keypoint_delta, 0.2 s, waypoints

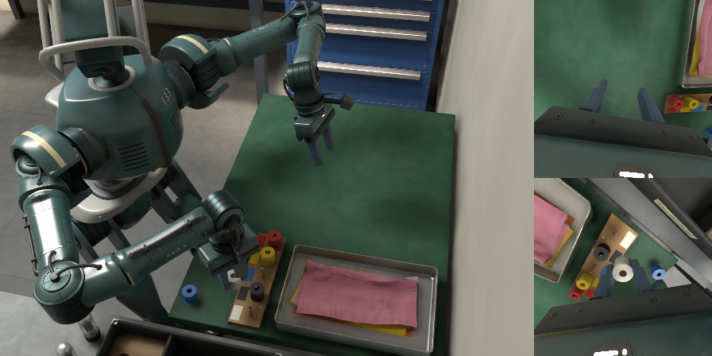R -124 982 700, 0 100 0, -83 0 -56, 30. L 85 923 1010, 23 96 -13, -48 -1 -88, 54. Base. Camera 1076, -4 70 71, 100 6 0

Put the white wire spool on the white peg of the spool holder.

R515505485495500499505500501 L501500500 B500500500
